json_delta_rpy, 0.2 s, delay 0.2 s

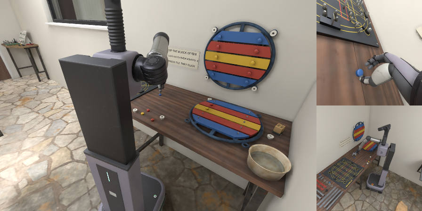R 561 22 38, 0 0 -100, 93 38 0, 30, tips 13 18 104, 20 61 105, 5 61 105, -8 34 55. Base. Camera -509 -429 594, 79 35 -51, 40 -92 0

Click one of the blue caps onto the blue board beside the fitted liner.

{"arm": {"position": {"x": 0.6, "y": -0.3, "z": -8.8}, "grip": 0.39}}
